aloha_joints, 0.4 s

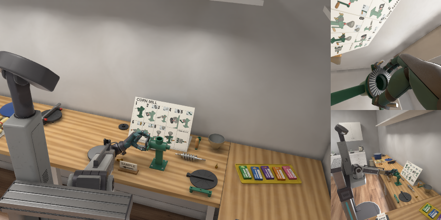R joints -7 64 115 -119 -94 64, 630 -140 158, -20 -98 5, 70 -11 71, 72, tips 15 -6 123, 24 81 123, 6 81 124, -8 29 64, -17 31 56. Torso joints 697. Base. Camera -878 -368 1285, 86 7 -51, 11 -99 5
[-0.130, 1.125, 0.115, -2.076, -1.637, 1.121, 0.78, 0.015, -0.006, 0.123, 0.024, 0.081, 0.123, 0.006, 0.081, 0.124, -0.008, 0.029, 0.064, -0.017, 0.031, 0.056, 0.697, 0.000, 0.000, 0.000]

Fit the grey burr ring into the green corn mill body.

[-0.113, 1.123, 0.112, -2.083, -1.624, 1.131, 0.62, 0.013, 0.011, 0.124, 0.023, 0.071, 0.122, 0.006, 0.072, 0.122, -0.008, 0.029, 0.063, -0.016, 0.031, 0.057, 0.697, 0.000, 0.000, 0.000]
